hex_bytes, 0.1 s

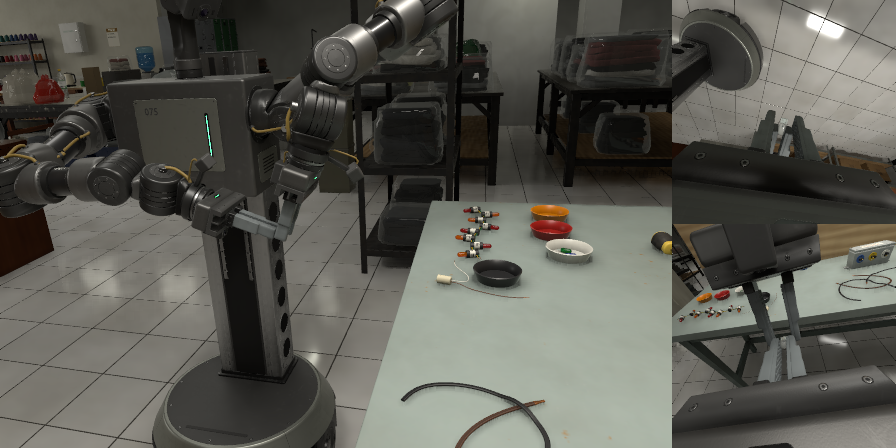R -131 297 830, 92 35 -19, -19 -3 -98, 9. L -105 297 825, -35 94 3, -18 -4 -98, 25. Camera 424, -2 33 94, 100 5 0

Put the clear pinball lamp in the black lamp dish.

800800800800800800EFF800800800800800800CEE
